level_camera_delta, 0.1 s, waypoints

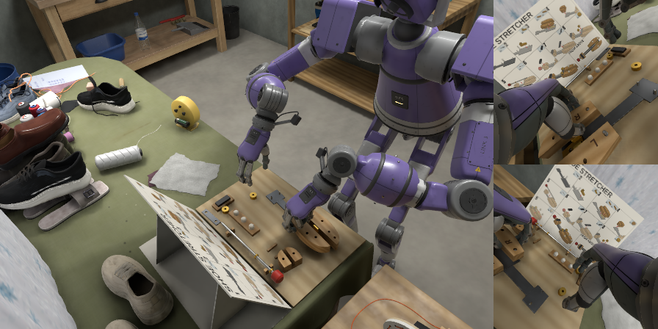R -29 740 758, 1 100 0, -67 1 -74, 63, tips 15 7 125, 24 86 126, 7 86 125, -10 40 66. L 83 799 615, 0 100 0, 91 0 43, 28, tips 15 -25 124, 24 -68 125, 6 -69 125, -10 -43 56. Base. Camera 1595, -5 68 73, 100 8 0

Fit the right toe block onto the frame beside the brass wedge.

R500500500t500500500i500500500m500499501r500500500 L500507500500500500486t503473491i498515496m500513495r500500500
